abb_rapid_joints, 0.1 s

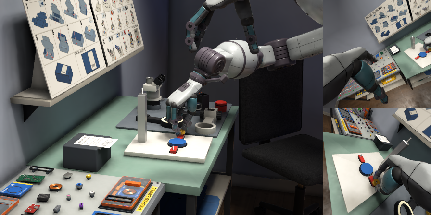R joints 89 35 -70 104 50 -64 28, 744 6 49, 0 0 -100, 79 62 0, 4, tips 11 40 153, 32 75 156, 9 55 88. L joints 95 87 -34 123 85 -86 35, 567 445 426, 0 0 -100, -100 0 0, 119, tips 22 14 152, 30 -130 154, 6 -130 154. Torso joints 411. Base. Camera 436 1715 662, 21 -93 -30, -98 -22 1
T_ROB_R: MoveAbsJ [88.9,35.1,-70.3,104.0,49.7,-63.5,28.2], vmax, fine, tool0;
T_ROB_R: g_MoveTo 4.2;
T_ROB_R: Set_thumb [11.4,40.4,153.2];
T_ROB_R: Set_index [32.5,75.1,155.8];
T_ROB_R: Set_middle [8.9,54.8,88.0];
T_ROB_L: MoveAbsJ [95.2,87.4,-34.5,123.3,85.1,-86.5,34.8], vmax, fine, tool0;
T_ROB_L: g_MoveTo 119.0;
T_ROB_L: Set_thumb [21.5,13.6,151.9];
T_ROB_L: Set_index [29.9,-129.6,153.6];
T_ROB_L: Set_middle [5.8,-130.1,154.5];
Set_torso [410.6];
Set_base [0.0,0.0,0.0];

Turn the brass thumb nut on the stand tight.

T_ROB_R: MoveAbsJ [88.9,35.2,-70.3,104.1,49.7,-63.6,28.3], vmax, fine, tool0;
T_ROB_R: g_MoveTo 0.0;
T_ROB_R: Set_thumb [22.4,45.4,151.2];
T_ROB_R: Set_index [25.5,70.1,152.8];
T_ROB_R: Set_middle [8.9,54.8,88.1];
Set_base [0.0,0.1,0.0];
